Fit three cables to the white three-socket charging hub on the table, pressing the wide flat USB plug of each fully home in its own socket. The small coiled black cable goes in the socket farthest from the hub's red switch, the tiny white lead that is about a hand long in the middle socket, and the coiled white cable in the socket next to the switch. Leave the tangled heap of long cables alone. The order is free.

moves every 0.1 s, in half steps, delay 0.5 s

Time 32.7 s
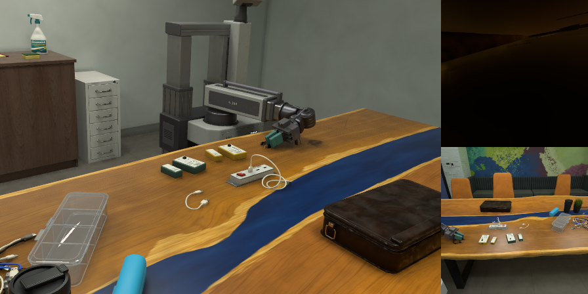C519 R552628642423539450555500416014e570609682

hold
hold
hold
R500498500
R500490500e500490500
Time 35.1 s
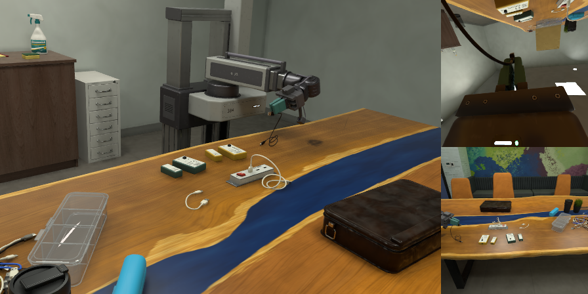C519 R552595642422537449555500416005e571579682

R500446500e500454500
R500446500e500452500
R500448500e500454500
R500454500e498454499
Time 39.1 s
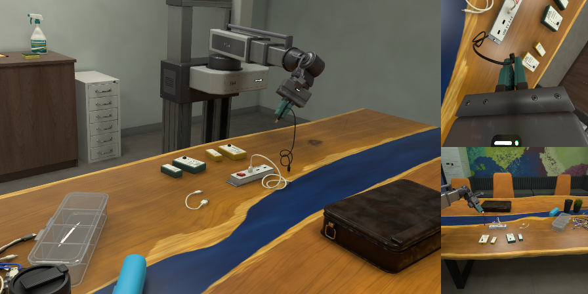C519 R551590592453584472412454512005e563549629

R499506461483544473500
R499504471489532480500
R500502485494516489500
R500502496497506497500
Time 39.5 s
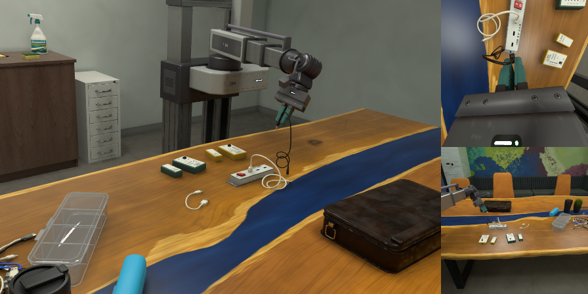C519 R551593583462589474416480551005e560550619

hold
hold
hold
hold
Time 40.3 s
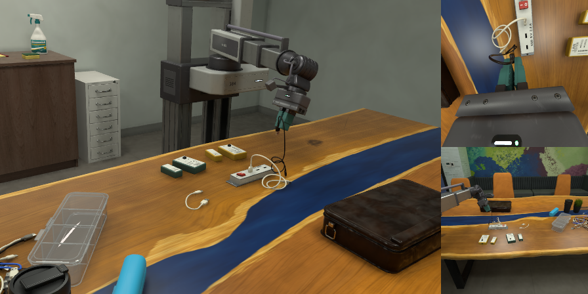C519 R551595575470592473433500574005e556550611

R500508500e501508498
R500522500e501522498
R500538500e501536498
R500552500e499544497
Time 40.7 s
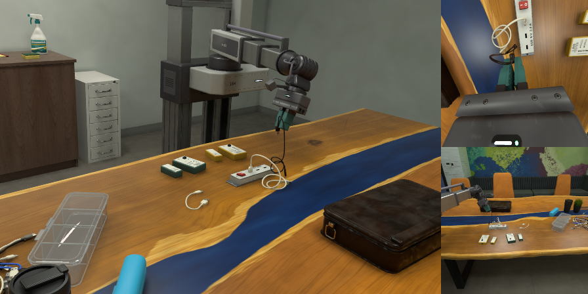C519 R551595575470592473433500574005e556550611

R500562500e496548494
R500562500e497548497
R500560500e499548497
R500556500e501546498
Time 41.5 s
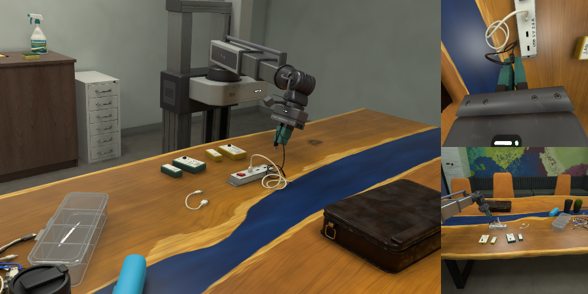C519 R551608575472592474433500574005e556561611

R502530501e504532502
hold
hold
hold
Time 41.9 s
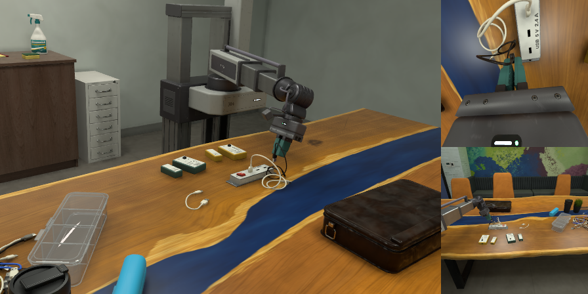C519 R551618575471592474433500574005e556571611

hold
hold
hold
hold
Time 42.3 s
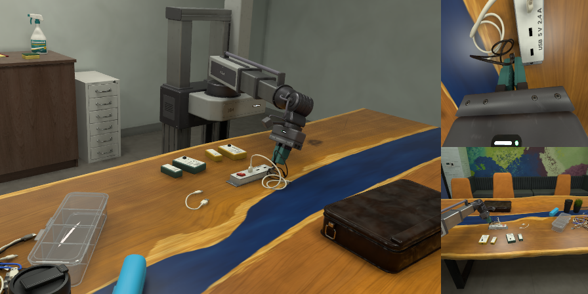C519 R551623575470592473433500574005e557578611

hold
hold
hold
hold
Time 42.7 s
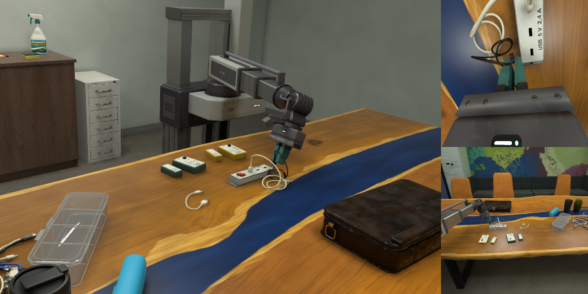C519 R551622575470592473433500574005e557578611

hold
hold
hold
hold
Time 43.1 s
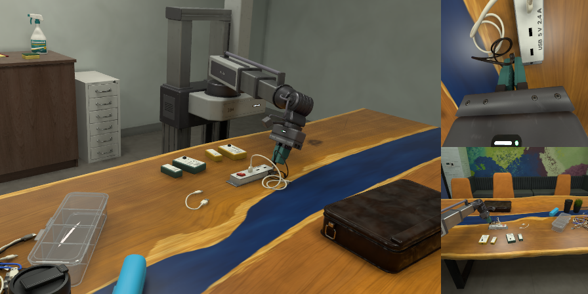C519 R551622575470592473433500574005e557578611

hold
hold
R476500525
R459500546
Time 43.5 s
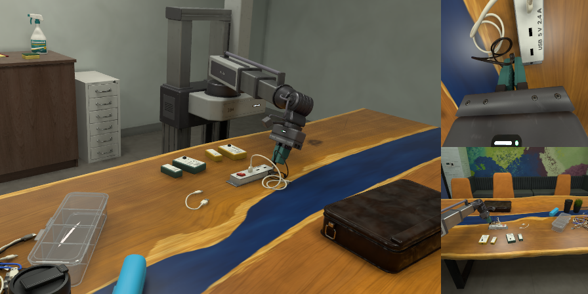C519 R551622575470592473433500574005e557578611

R466500540501500498500
R487500514
hold
hold
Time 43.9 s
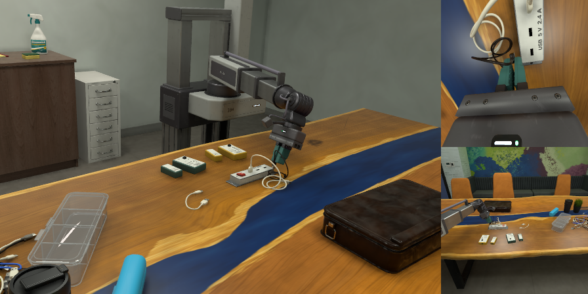C519 R551622575470592473433500574005e557578611

hold
R500500500
R499500502
hold
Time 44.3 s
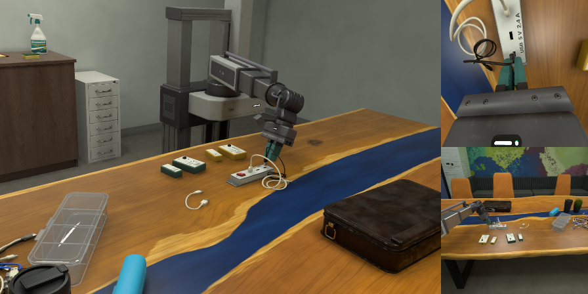C519 R546623581471592474433500574005e551578618

hold
hold
R498504499
R500512500e500512500
R500520500e500520500
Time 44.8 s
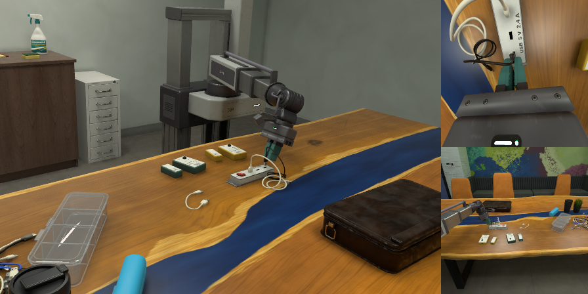C519 R546622582471592474433500574005e551578618

R500518500e502518501
hold
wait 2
R500504500
R500512500e501510498
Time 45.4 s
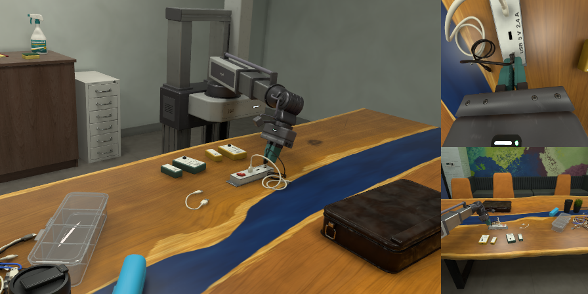C519 R545625582471592474433500574005e551580618

R500518500e499516497
R500516500e499514497
hold
hold
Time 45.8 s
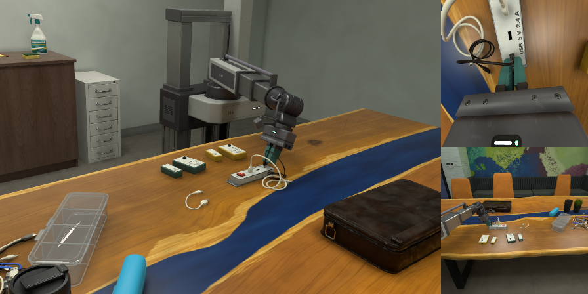C519 R545625582471592473433500574005e551581618

R498504499
hold
hold
hold
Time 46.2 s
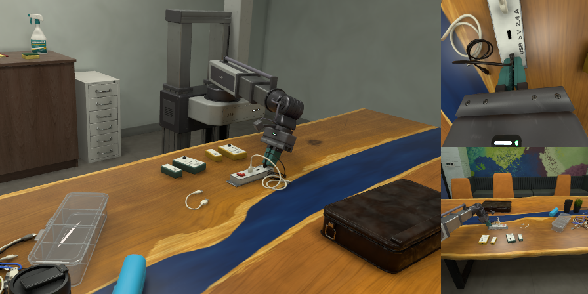C519 R546628582470591472433500574006e551583618

R498506499
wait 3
R498504499502502501500
R498502499499502502510
R500500500499500502509
hold
hold
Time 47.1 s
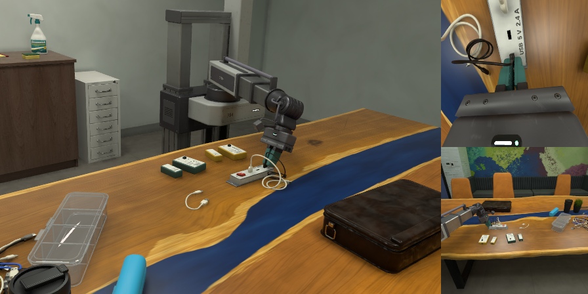C519 R546628582470591472432500574005e552583619

hold
hold
R501500503498500499500
R515494515493500506500
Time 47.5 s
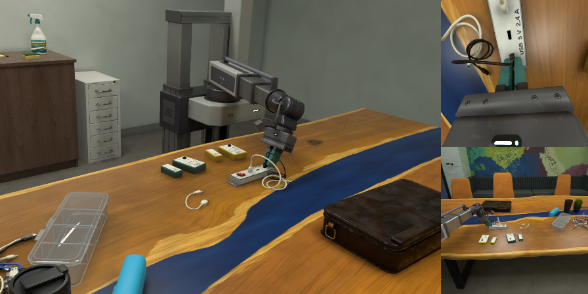C519 R546628582468590471432500574005e552584619

R530490528491500511500
R527492524
R511496509497500503500
hold
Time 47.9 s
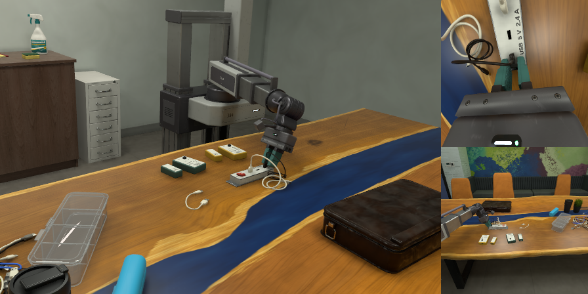C519 R546628582469591471433500574014e552584619

hold
hold
R498496499
R498484499e498484499
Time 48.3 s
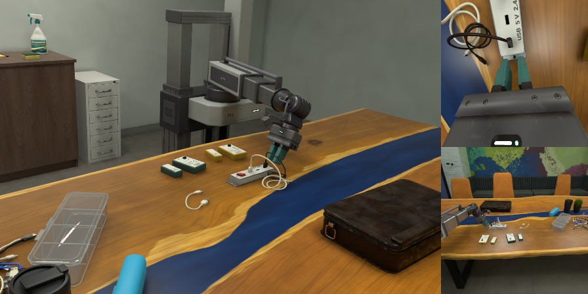C519 R550626586464587467433500574014e557584624

R500466500e500468500
R500450500e504456502
R500440500e505452504
R500440500e503452503
R500442500e501454503
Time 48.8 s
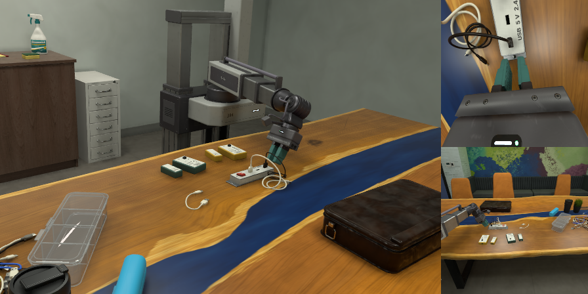C519 R550626586464587467432500574014e557583625

R500444500e502452501
R500450500e498452499
R500464500e497460497
R500482500
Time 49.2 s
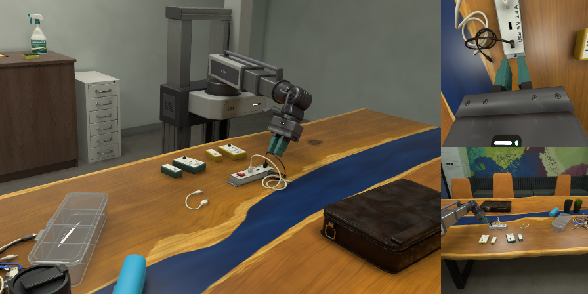C519 R550618586464587466432500574014e557575625

hold
hold
hold
hold
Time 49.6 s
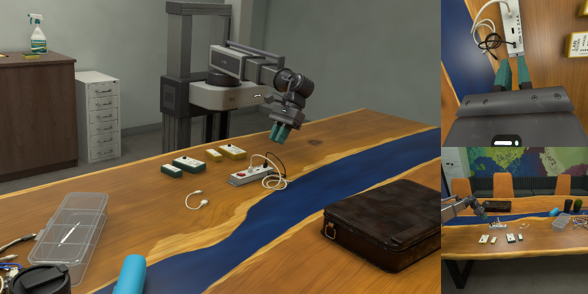C519 R550608586464587466432500574014e557565625

B500499500
B500496500
B500490500
B500484500
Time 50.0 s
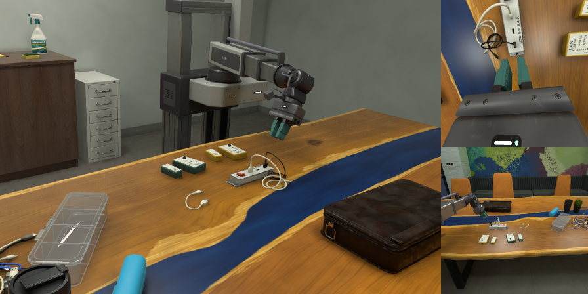C519 R550605586464587467432500574014e557563625

B500478500
B500473500
B500467500
B500461500
B500456501
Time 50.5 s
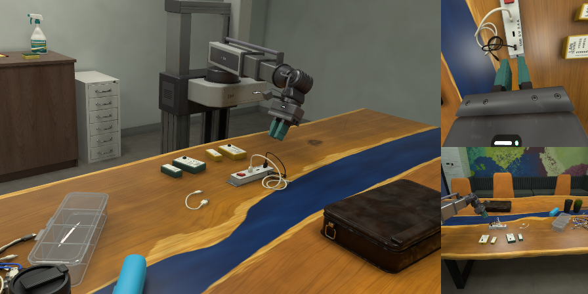C519 R548605584464587467432500574014e556563623

B500451501
B500447500
B500443500
B501438500
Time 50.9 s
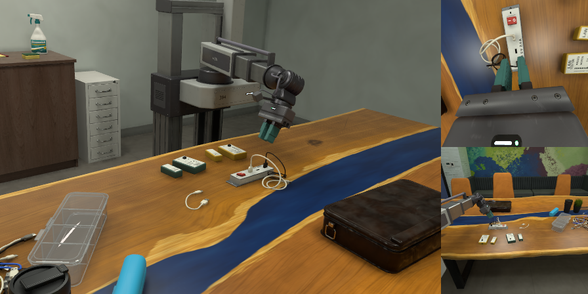C519 R539605576464587467432500574014e547563616

B501435500
B500432500
R499498502 B500430501
B500428501
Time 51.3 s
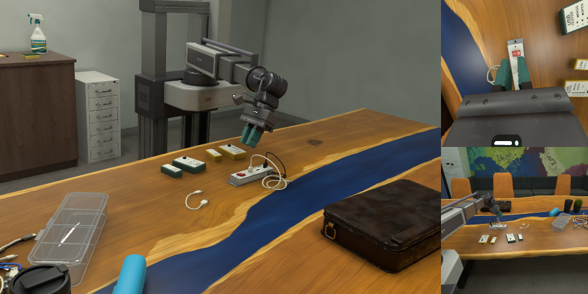C519 R523605562464587467432500574014e533563603

B500427500
B500425500
B500425501
B500425501
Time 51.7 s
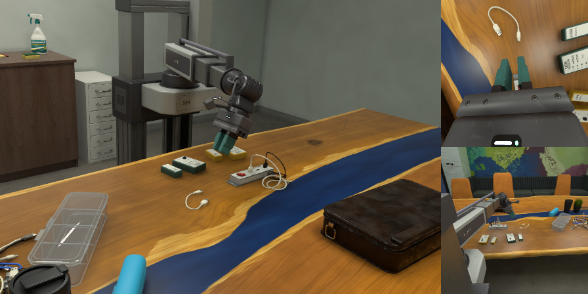C519 R502605543464587467432500574014e512563584

B500424500
B500425500
B500427500
B500428501
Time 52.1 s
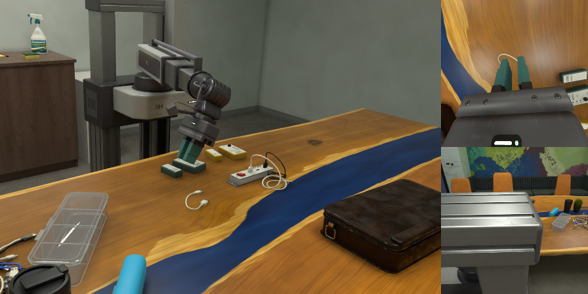C519 R479605522464587467432500574014e489563564

B500431501
B500433500
B500437500
B500439500
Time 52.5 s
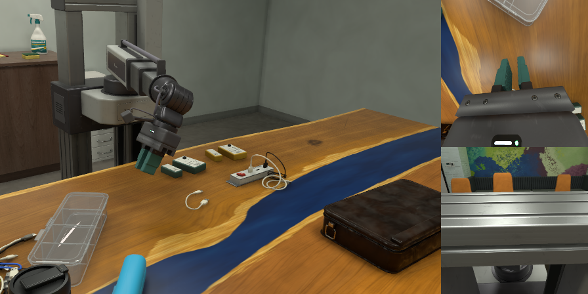C519 R456605501464587467432500573014e466563543

B500443501
B500449500
B500454500
B500458500
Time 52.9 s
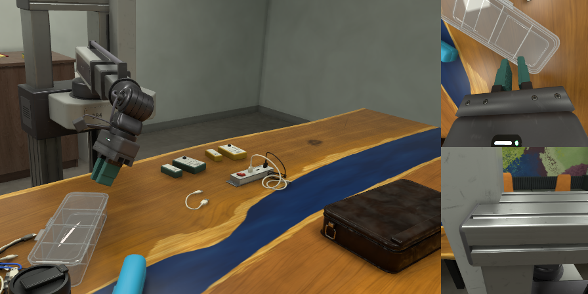C519 R434605481465587467432500573014e444563523

B500463500
B500469500
B500474500
B500480501
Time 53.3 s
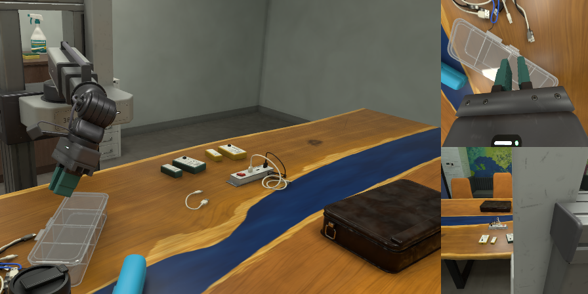C519 R417605466465587467432500573014e426563507

B500486500
B500493500
hold
hold
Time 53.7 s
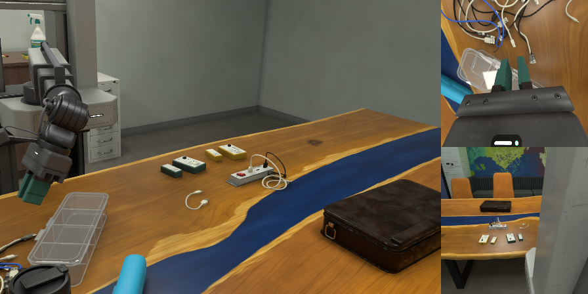C519 R406605456465587467432500573014e414563496

hold
hold
R525510517508500491540
R553518538515500480540
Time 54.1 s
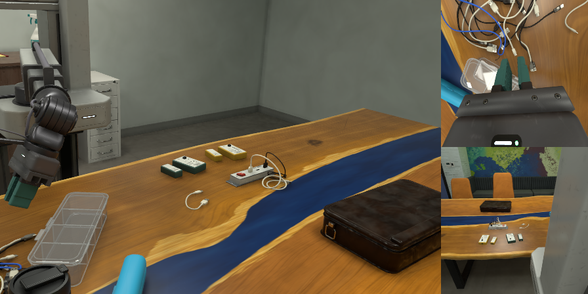C519 R402605452465587467432500573014e409563492

R581526556523500471540
R597526569531498463540
R607522576537498459540
R610514579539496460536
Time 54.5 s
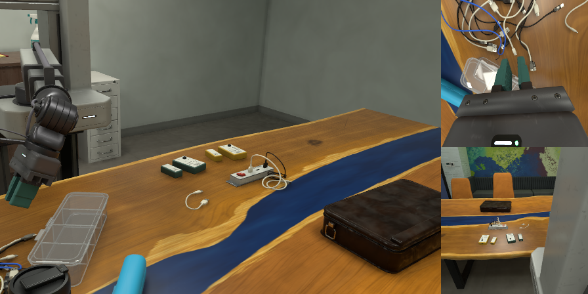C519 R403606453465588467432500573014e410563492

R610506579540494463500
R612496580542494462500
R610488579542492462500
R608480578542490463500
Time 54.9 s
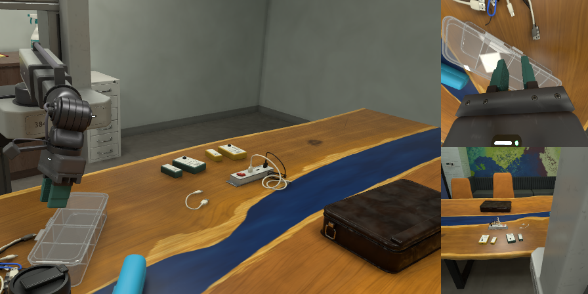C519 R420610465485597483432502573030e415563495

R608470578543488466500
R606464578543488466500
R602456576543486466500
R599452574542484468500
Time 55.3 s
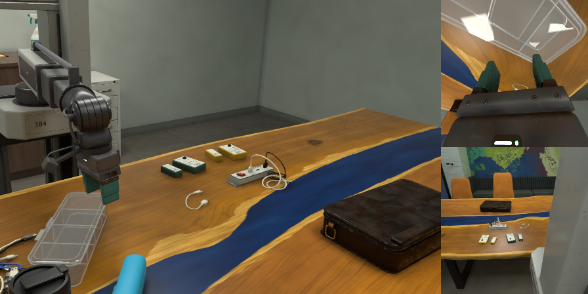C519 R442611481511599510429500571062e422563497

R599444574541482470500
R597440574541480470500
R593436572540478471500
R588436568540478473500
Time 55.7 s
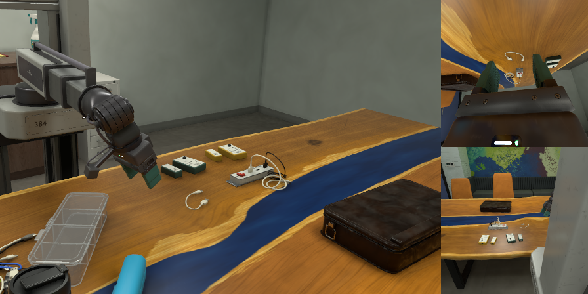C519 R463605497530587539424498564062e432563498

R574444555534480477500
R555456541525486482500
R529474523515492489500
hold
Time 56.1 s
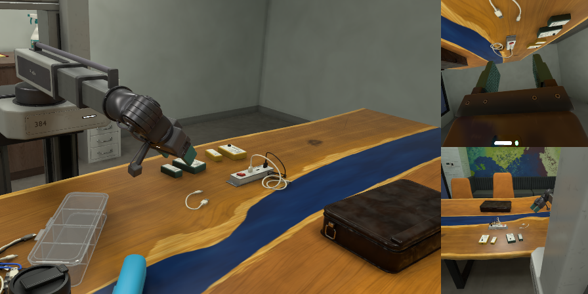C519 R483595512539565565415498553062e445563499

hold
hold
hold
R500508500e501508498
